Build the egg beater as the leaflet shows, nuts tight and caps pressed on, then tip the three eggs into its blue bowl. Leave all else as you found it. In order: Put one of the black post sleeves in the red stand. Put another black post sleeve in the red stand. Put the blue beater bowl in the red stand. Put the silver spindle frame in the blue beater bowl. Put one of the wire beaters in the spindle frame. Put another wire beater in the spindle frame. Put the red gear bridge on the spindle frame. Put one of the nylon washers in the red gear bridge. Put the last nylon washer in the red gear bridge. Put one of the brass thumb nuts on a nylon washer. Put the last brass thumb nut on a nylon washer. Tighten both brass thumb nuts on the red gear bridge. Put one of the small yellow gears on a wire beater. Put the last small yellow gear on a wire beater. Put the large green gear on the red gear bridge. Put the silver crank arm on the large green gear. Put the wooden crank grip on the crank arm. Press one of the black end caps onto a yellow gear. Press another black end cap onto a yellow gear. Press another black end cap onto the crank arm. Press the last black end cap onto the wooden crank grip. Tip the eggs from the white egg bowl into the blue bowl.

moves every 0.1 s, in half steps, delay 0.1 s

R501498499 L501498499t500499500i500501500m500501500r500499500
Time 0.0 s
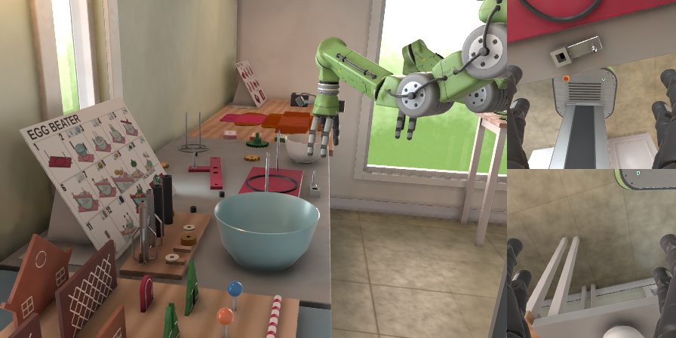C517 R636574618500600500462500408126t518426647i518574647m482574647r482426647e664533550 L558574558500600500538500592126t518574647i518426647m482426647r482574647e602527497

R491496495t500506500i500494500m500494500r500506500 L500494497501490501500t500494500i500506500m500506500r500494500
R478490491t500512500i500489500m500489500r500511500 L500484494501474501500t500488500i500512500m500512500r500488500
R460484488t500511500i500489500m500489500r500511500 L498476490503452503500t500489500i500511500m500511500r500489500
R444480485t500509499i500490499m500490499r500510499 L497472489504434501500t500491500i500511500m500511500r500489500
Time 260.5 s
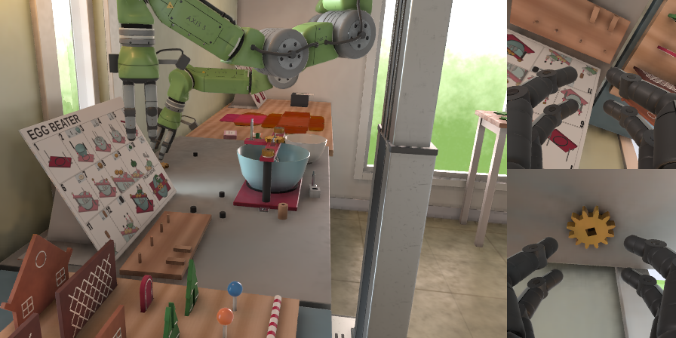C517 R430594600465594500500500400062t518461646i518539646m482539646r482461646e529527602 L456542451500600500527500404027t519521647i518479647m482479647r482521647e520507486

R493520502
R490530502
R490532502
R492526500
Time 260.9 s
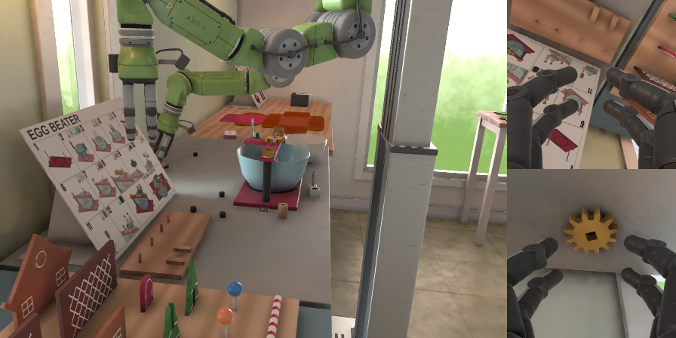C517 R428598600466594500501500400062t518461646i518539646m482539646r482461646e526526602 L456542451500600500527500404027t519521647i518479647m482479647r482521647e519507486

R496520502
R499514501
R499506501 L503498503
hold
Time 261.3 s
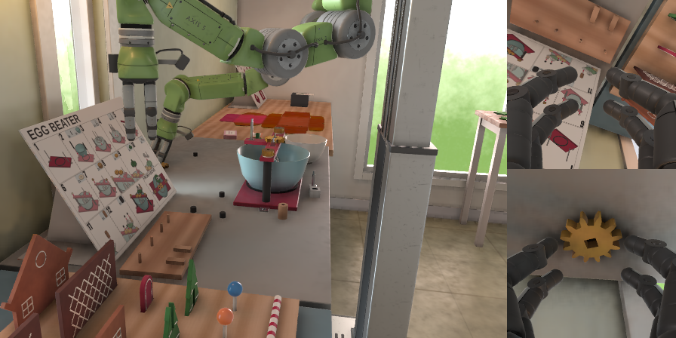C517 R426603600466594500500500400062t518461646i518539646m482539646r482461646e523525602 L456542451500600500527500404027t519521647i518479647m482479647r482521647e520507486

R501500501
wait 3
Rt500505500i500495500m500495500r500505500
hold
Rt500505500m500495500r500505500
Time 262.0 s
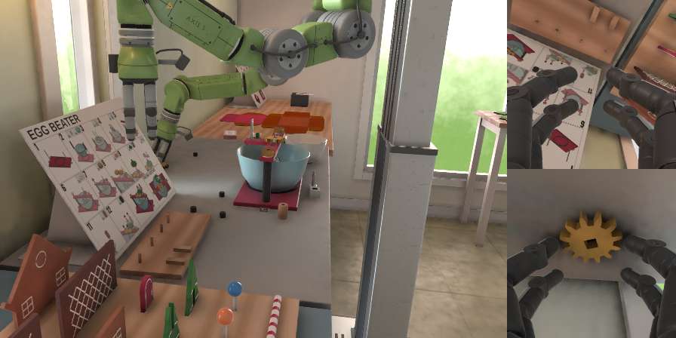C517 R426603600466594500501500400058t518463646i518538646m482537647r482463646e523525602 L456542451500600500527500404027t519521647i518479647m482479647r482521647e519507486

Rt500505500i500495500m500495500r500505500
Rt500505500i500495500m500495500r500505500
Rt500505500i500495500m500495500r500505500
Rt500505500i500495500m500495500r500505500
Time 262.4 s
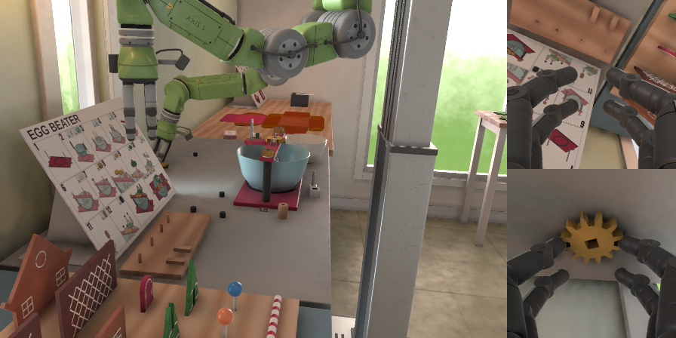C517 R426603600466594500500500400048t518469646i518533647m482531647r482469646e523525602 L456542451500600500527500404027t519521647i518479647m482479647r482521647e519507486

Rt500499500i500500501m500495500r500505500
Ri500501500m500495500r500505500
Rm500495500r500505500
Rm500495500r500505500
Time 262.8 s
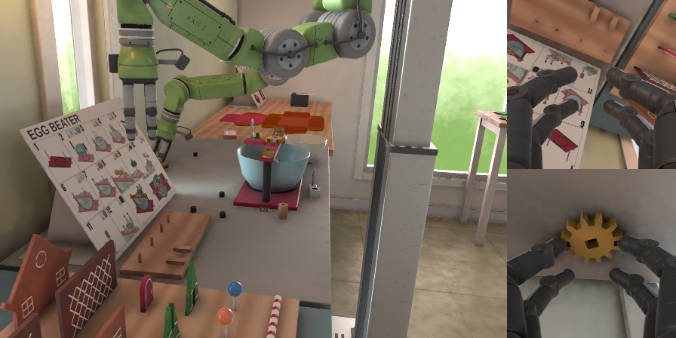C517 R426603600466594500501500400048t518469647i518533647m482525647r482475646e523525602 L456542451500600500527500404027t519521647i518479647m482479647r482521647e519507486

Rm500495500r500505500
Rm500495500r500505500
Rm500495500r500505500
Rm500495500r500505500
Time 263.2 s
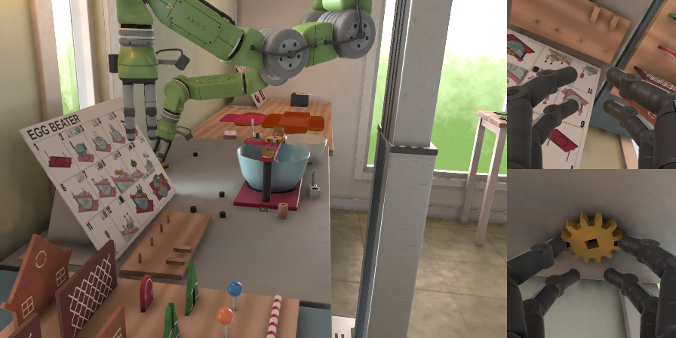C517 R426603601466594500500500400048t518469647i518533647m482519647r482480646e523525602 L456542451500600500527500404027t519521647i518479647m482479647r482521647e519507486

Rm500495500r500505500
Rm500495500r500505500
Rm500495500r500505500
Rm500495500r500505500
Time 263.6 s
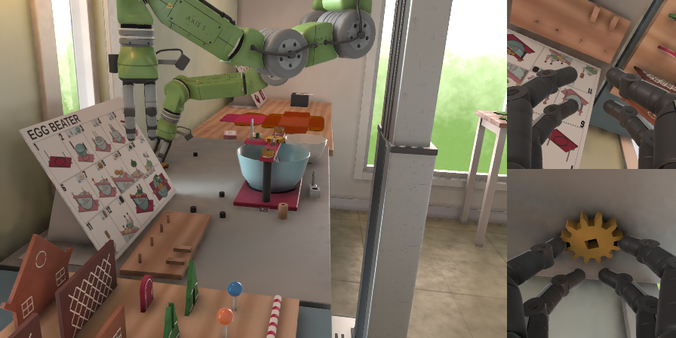C517 R426603601466594500500500400048t518469647i518533646m482514647r482486647e523525602 L456542451500600500527500404027t519521647i518479647m482479647r482521647e519507486

Rm500495500r500505500
Rm500495500r500505500
Rm500495500r500505500
Rt500501500i500499500m500499500r500501500
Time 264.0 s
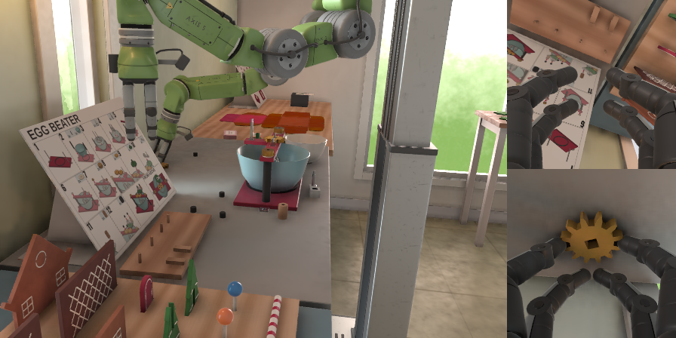C517 R426603601466594500500500400048t518469647i518533646m482508647r482492647e523525602 L456542451500600500527500404027t519521647i518479647m482479647r482521647e519507486

Rt500505499i500493499m500494497r500505497
Rt500507498i500490498m500492495r500508495
Rt500506499
R503490500t500506499i500491499m500492497r500508497
R503474500
R505460494
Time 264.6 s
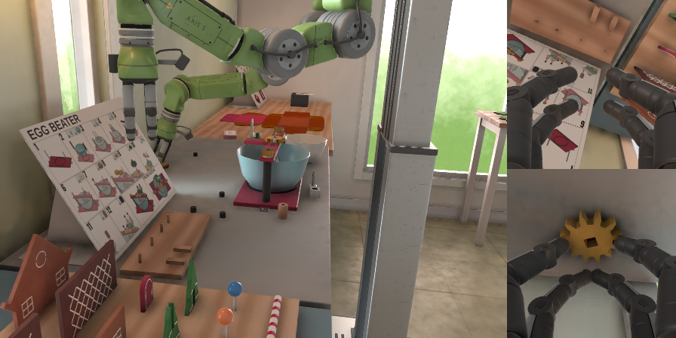C517 R426602600466594500501500400040t518473646i518528646m482506646r482494645e523525602 L456542451500600500527500404027t519521647i518479647m482479647r482521647e519507486

R512456484500498500500
R519448466500482500500
R527434446500458500500t500506499i500492498m500490496r500510496
R529424435500438500500t500507498i500489497m500488494r500512494
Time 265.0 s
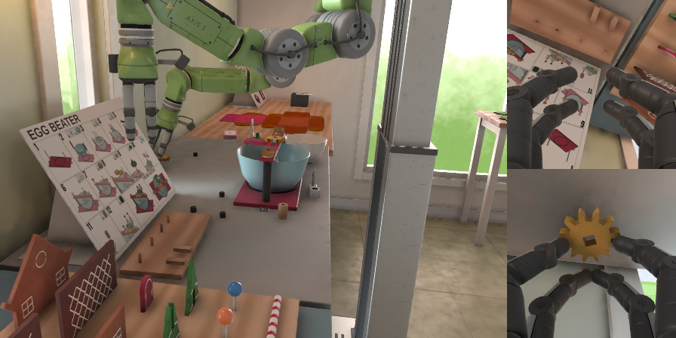C517 R429592595465594497509500400040t518473646i518528646m482506646r482494646e527526601 L456542451500600500527500404027t519521647i518479647m482479647r482521647e519507486

R529422432500430500500t500509497i500487496m500487493r500513493
R523430438499442499500t500510497i500485495m500485492r500515492
R518446449499468499500t500511497i500483495m500483491r500517491
R511466470499488499500t500512497i500482495m500482491
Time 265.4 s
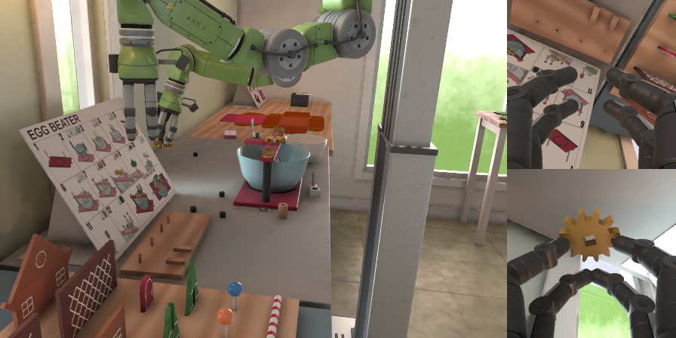C517 R434577581470594484549501413039t518473646i518528646m482505646r482494645e530526599 L456542451500600500527500404027t519521647i518479647m482479647r482521647e519507486

R506484487t500510498i500485496m500485493r500515493
Rt500506499i500492498m500491496r500509496
Rt500504499i500494498m500493497r500507497
hold
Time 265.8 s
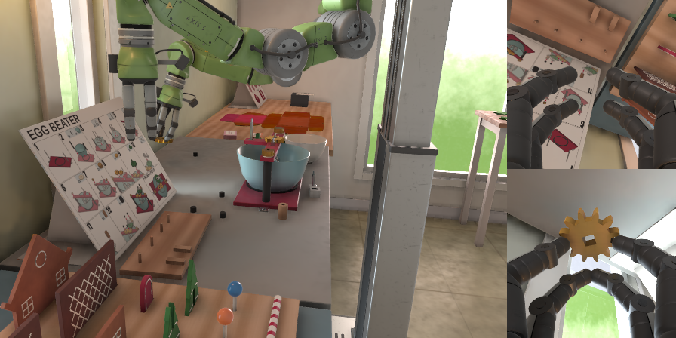C517 R435574578470594483551500414039t518472646i518528646m482505646r482494646e530525598 L456542451500600500527500404027t519521647i518479647m482479647r482521647e519507486

B497498500
B488494500
B475487500
B463480500
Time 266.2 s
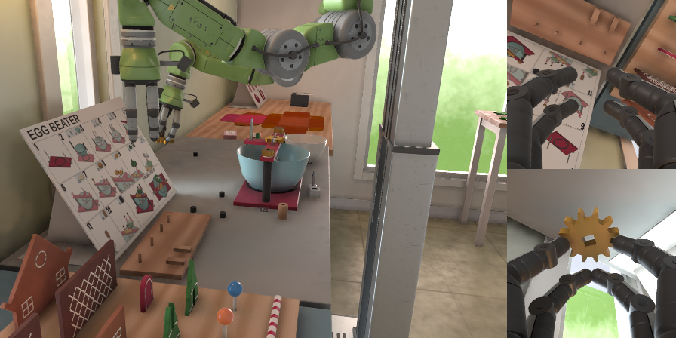C517 R437575579471594483551500414040t518472646i518528646m482506646r482494646e532525599 L458543452500600500527500404027t519521647i518479647m482479647r482521647e521507487

B453475500
B447472500
B444470500
B447471500
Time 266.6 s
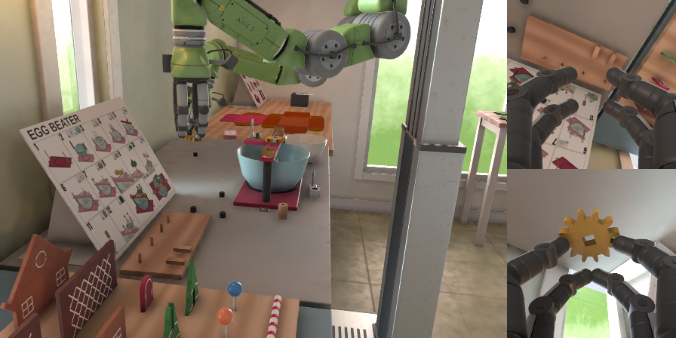C517 R460574587470594482551500414040t518472646i518528646m482506646r482494646e552525606 L481541460499600500527500404027t519521647i518479647m482479647r482521647e541507494

B453475501
B462480501
B474486500
B487493500
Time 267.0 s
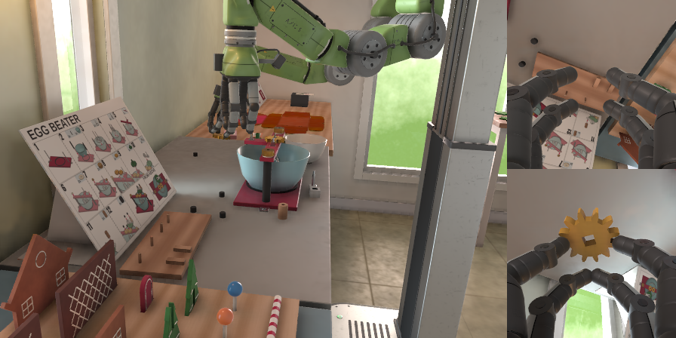C517 R480574594470594482551500414040t518472646i518528646m482506646r482494646e572525613 L501541467499600500527500404027t519521647i518479647m482479647r482521647e562507501

hold
hold
hold
hold
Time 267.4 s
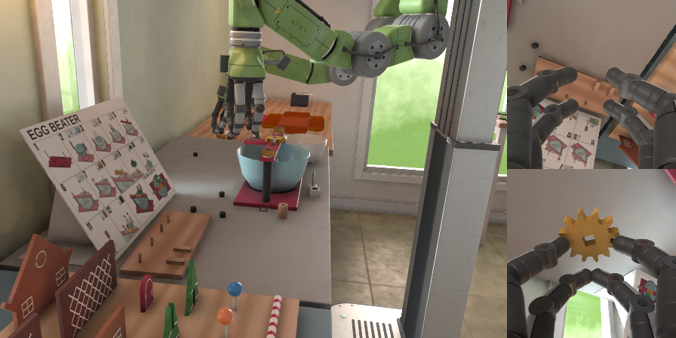C517 R481574595471594482551500414040t518472646i518528646m482506646r482494646e576525615 L502542468500600500527500404027t519521647i518479647m482479647r482521647e565507502

hold
hold
hold
hold
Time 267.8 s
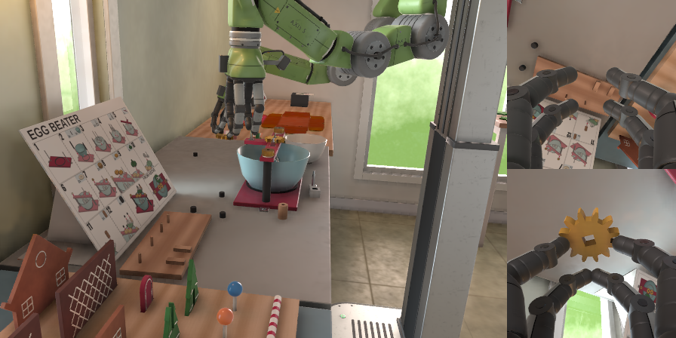C517 R481574595470594482551500414040t518472646i518528646m482506646r482494646e576525615 L503541468499600500527500404027t519521647i518479647m482479647r482521647e566507502

hold
hold
R515476492500496500500
R533452481500490500500
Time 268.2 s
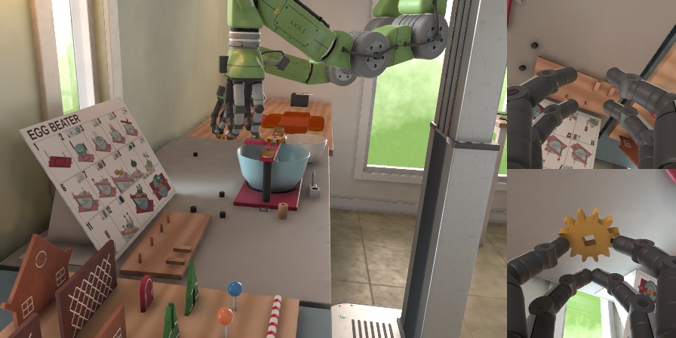C517 R481574595471594482551500414040t518472646i518528646m482506646r482494646e576525615 L502542467500600500527500404027t519521647i518479647m482479647r482521647e566507502

R551430467500480500500t500505498i500493498m500492496r500508496
R561418455500474500500t500507498i500491498m500490495r500510495
R568414445500468500500t500508498i500489497m500488494r500512494
R573422436499462499500t500510498i500487497m500486493r500514493
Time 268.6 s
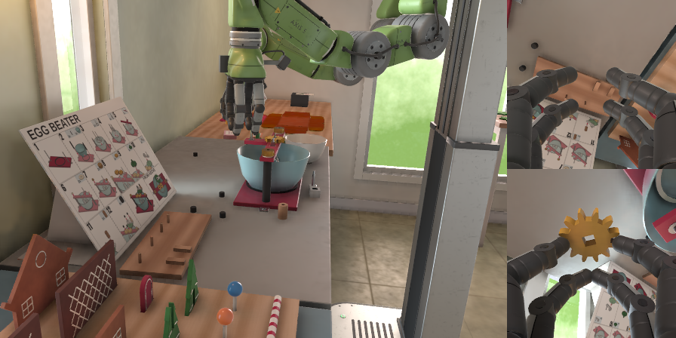C517 R491559587473594479563501422040t518472646i518528646m482505646r482494646e580525614 L503542468500600500527500404027t519521647i518479647m482479647r482521647e566507502

R577438426500460497500t500511497i500485496m500484492r500516492
R579456418500460497500t500513496i500482495m500482490r500518491
R578482409499462499500
R577506405499464499500i500482495
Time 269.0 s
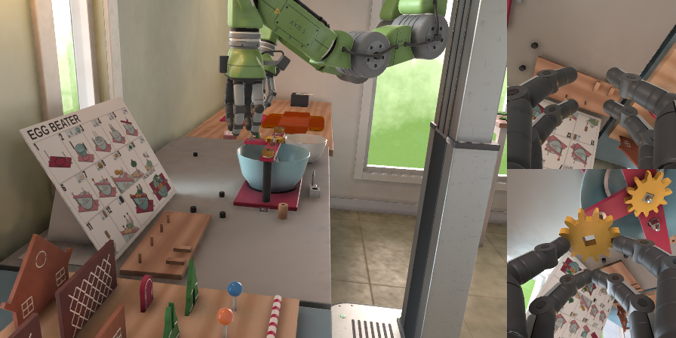C517 R507548571480594472582501442039t518473646i518528646m482505646r482495645e585522610 L502542467500600500527500404027t519521647i518479647m482479647r482521647e566507502

R570526404499468499500m500483491
R560538412500472500500
R543538431499484499500
R529530453499494499500
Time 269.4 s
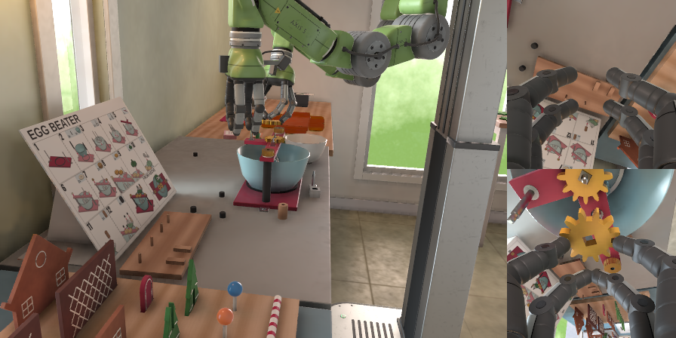C517 R520554551486594469592501461039t518473646i518528646m482505646r482495645e590524606 L502542467500600500527500404027t519521647i518479647m482479647r482521647e566507502

R516516476
Rt500510497i500485496m500485493r500515493
Rt500505499i500492498m500491496r500509496
Rt500504499i500494498m500493497r500507497
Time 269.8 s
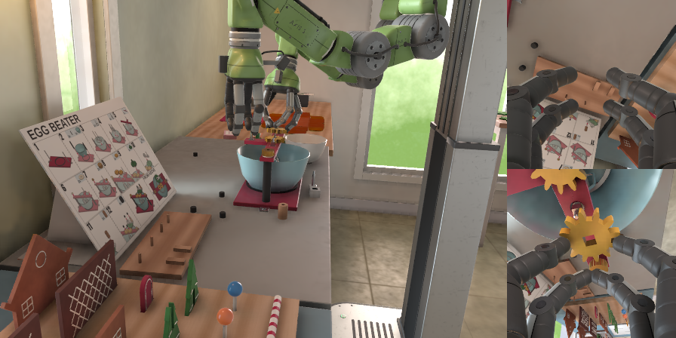C517 R523557547487594468593500462039t518473646i518528646m482505646r482494646e592526605 L502542467500600500527500404027t519521647i518479647m482479647r482521647e566507502

hold
hold
R495504506507500498500i500494499
R489512509515500498500
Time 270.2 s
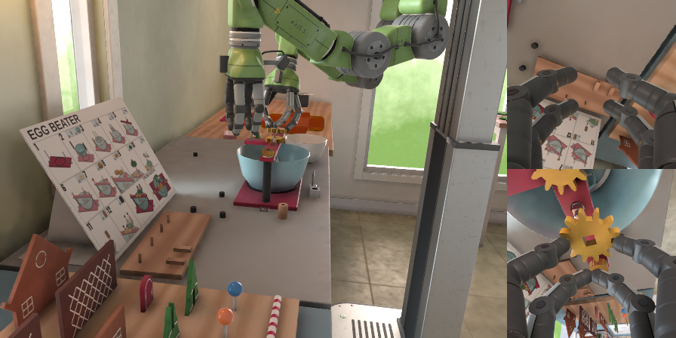C517 R523557547487594469592500462040t518473646i518528646m482506646r482494646e592526605 L502542467500600500527500404027t519521647i518479647m482479647r482521647e566507502

R488516511517500496500
R489518509517500496500
R495518506
R500518503
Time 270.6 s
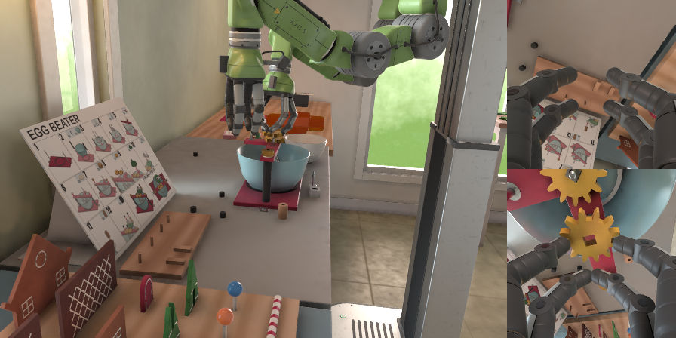C517 R520561549490597480593502462040t518473646i518528646m482506646r482494646e588524602 L502542467500600500527500404027t519521647i518479647m482479647r482521647e566507502

R504518504
R504514504
R503508503
hold
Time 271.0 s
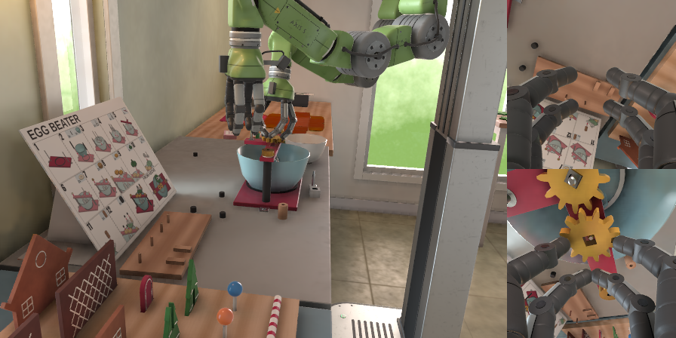C517 R520565549490598480593502462040t518473646i518528646m482506646r482494646e588525602 L502542468500600500527500404027t519521647i518479647m482479647r482521647e566507502

hold
hold
R504502501
R504506501
R504510501
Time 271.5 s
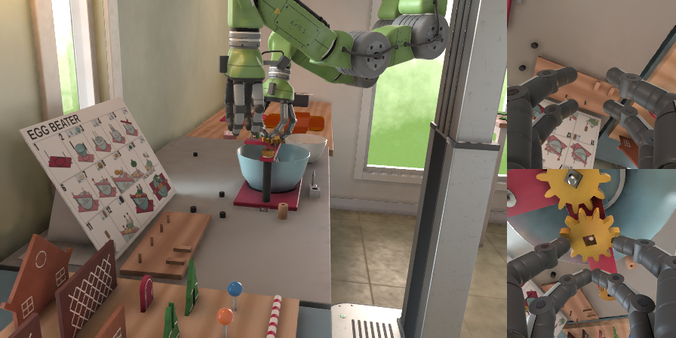C517 R520565549490598480593502462040t518473646i518528646m482506646r482494646e588525602 L502542467500600500527500404027t519521647i518479647m482479647r482521647e566507502

R503510503
R503510503
R501508501
R501508501
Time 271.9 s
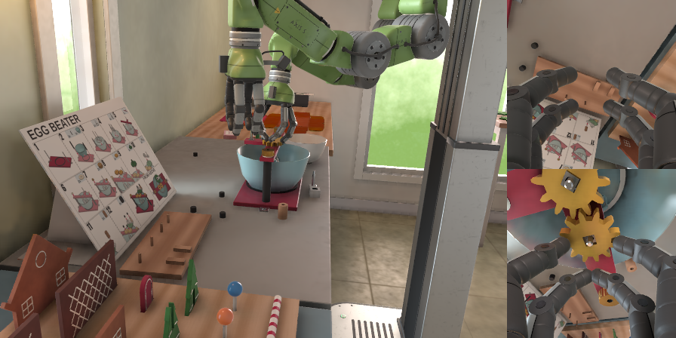C517 R520567549490598480593502462040t518473646i518528646m482506646r482494646e589525602 L502542468500600500527500404027t519521647i518479647m482479647r482521647e566507502

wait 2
Rt500505499i500491498m500490496r500509496
Rt500504499i500494499m500492497r500507497
Ri500493498m500492496r500508496
Rt500502499i500496499m500500498r500500499
R503498503t500496500i500503500m500516501r500484501
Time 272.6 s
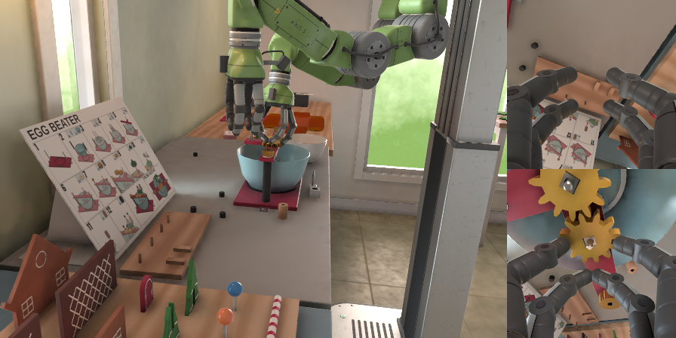C517 R520568549490598480593502462040t518473646i518528646m482506646r482494646e589526602 L502542467500600500527500404027t519521647i518479647m482479647r482521647e566507502

Rt500491500i500508500m500529501r500471501
R501496501t500491501i500509501m500528501r500472501
R503482503
R506466508
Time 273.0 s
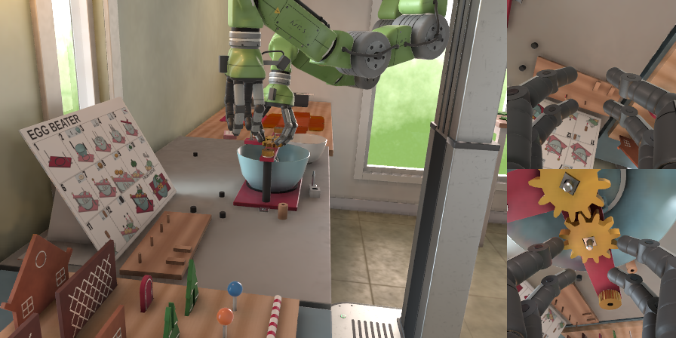C517 R520568549490598480593502462053t518465646i518534646m482529647r482471647e589526602 L502542467500600500527500404027t519521647i518479647m482479647r482521647e566507502

R510464525500502500500
R514470545501502499500
R520472571503504497500
R522468595503506497500
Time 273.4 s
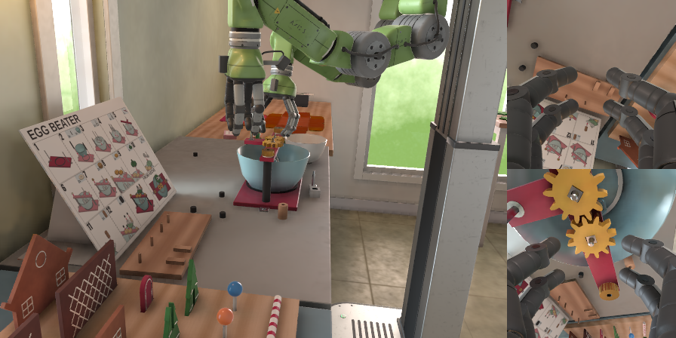C517 R521562554490598481592502461058t518463647i518537647m482537647r482463647e590525604 L502542467500600500527500404027t519521647i518479647m482479647r482521647e566507502

R519472614504506496500
R514480622507508495500
R504494624507508495500
R494508624507510495500
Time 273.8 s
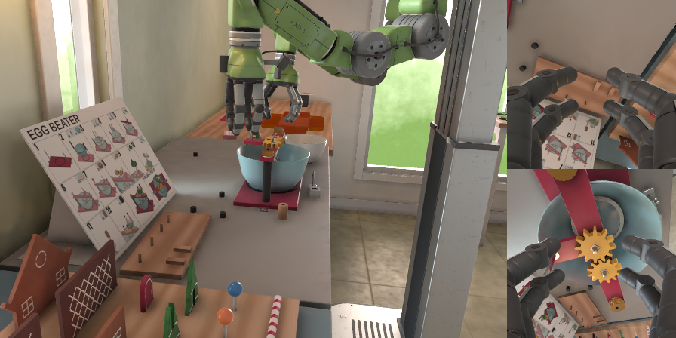C517 R525556576491598483590501457058t518463647i518537647m482537647r482463647e597524612 L502542468500600500527500404027t519521647i518479647m482479647r482521647e566507502

R486520621508510494500
R480530619508510494500
R475536618507510495500
R473540618507512495500
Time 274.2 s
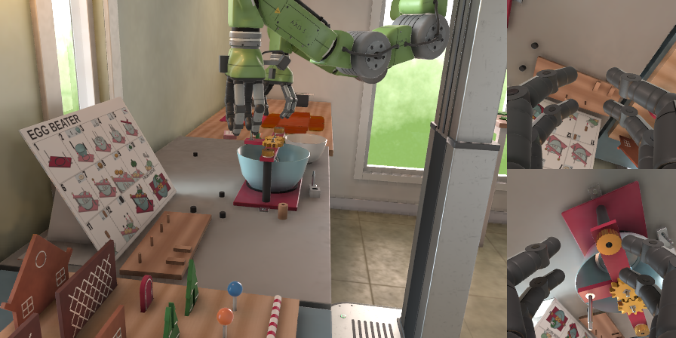C517 R522560600494599487587499451058t518463647i518537647m482537647r482463647e598523617 L502542467500600500527500404027t519521647i518479647m482479647r482521647e566507502

R473542618508512497500
R475542618508510497500
R478542617508510497500
R478542617508510497500
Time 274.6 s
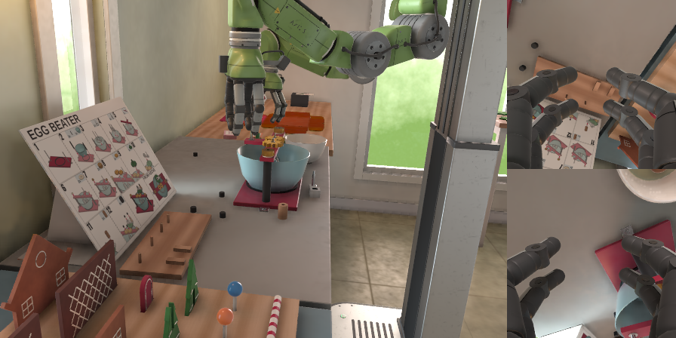C517 R517568624497600492583498444058t518463647i518537647m482537647r482463647e593524622 L502542468500600500527500404027t519521647i518479647m482479647r482521647e566507502

R480542619508510497500
R483540619507510498500
R483538619507508498500
R483538619508508500500
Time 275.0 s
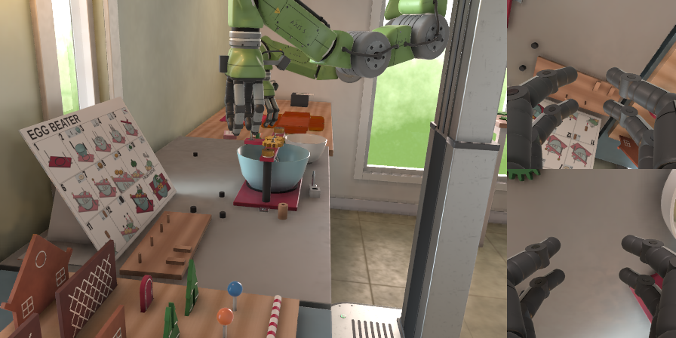C517 R512577648499600496579498439058t518463647i518537647m482537647r482463647e586524628 L502542468500600500527500404027t519521647i518479647m482479647r482521647e566507502

R485536616
R488534610504504501500
R491526591
R495520565
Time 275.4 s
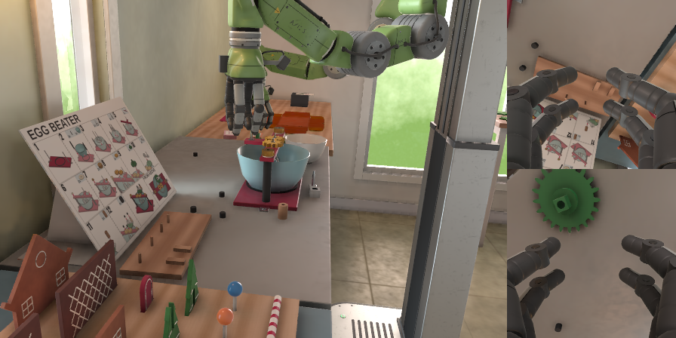C517 R509585672500600499576499435058t518463647i518537647m482537647r482463647e578522638 L502542468500600500527500404027t519521647i518479647m482479647r482521647e566507502

R498510536
hold
hold
R501498499
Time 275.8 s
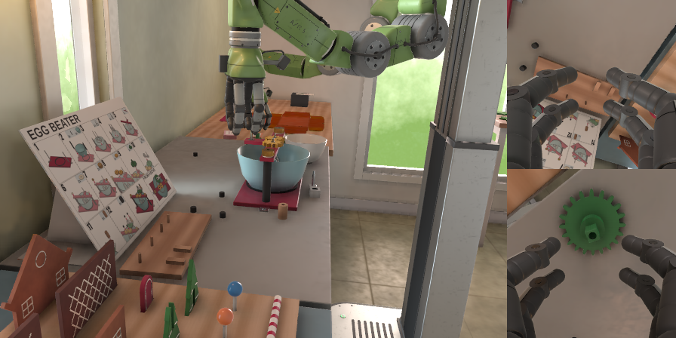C517 R508588681500600499576500435058t518463647i518537647m482537647r482463647e575520642 L502542468500600500527500404027t519521647i518479647m482479647r482521647e566507502

Rt500502500i500498500m500498500r500502500
R503502500500494500500t500508500i500492500m500492500r500508500
R503504500500488500500t500512500i500488500m500488500r500512500
R504504498500484500500t500513500i500488500m500488500r500512500
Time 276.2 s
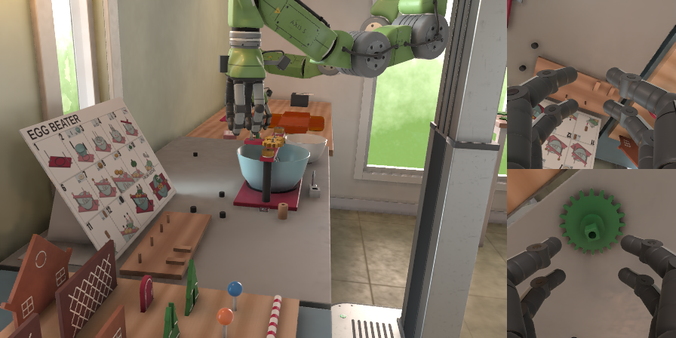C517 R508588681500600500577500436053t518466647i518535647m482535647r482465647e575520642 L502542468500600500527500404027t519521647i518479647m482479647r482521647e566507502

R505502497500480500500t500505500
R507504495500476500500t500505498i500493498m500493498r500507498
R505504497500476500500t500502500i500498500m500499500r500502500
R505504497500478500500t500501500i500498500m500499500r500502500
